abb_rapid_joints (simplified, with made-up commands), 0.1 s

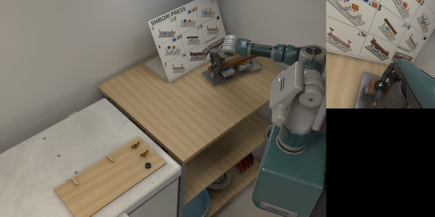R joints 88 97 -96 94 57 -60 62, 429 -625 66, 2 0 -100, 58 -81 1, 10, tips 17 29 106, 18 63 107, 6 44 66, -10 41 59, -22 41 53. Torso joints 657. Base. Camera 116 753 1179, 27 -66 -70, -92 -38 0
MoveAbsJ [88.4,97.3,-96.2,93.6,57.2,-60.0,62.2], v10, fine, tool0;
g_MoveTo 9.7;
Set_thumb [17.4,28.9,105.9];
Set_index [17.7,63.1,107.5];
Set_middle [6.3,44.0,65.7];
Set_ring [-9.9,41.5,59.0];
Set_little [-21.6,41.1,53.2];
Set_torso [657.3];
Set_base [0.0,0.0,0.0];

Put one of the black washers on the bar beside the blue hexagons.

MoveAbsJ [88.3,97.3,-96.3,93.6,57.2,-60.0,62.2], v10, fine, tool0;
g_MoveTo 7.2;
Set_thumb [17.3,29.7,105.3];
Set_index [18.7,60.2,106.5];
Set_middle [6.3,44.0,65.6];
Set_ring [-10.0,41.4,59.2];
Set_little [-21.3,41.1,53.2];
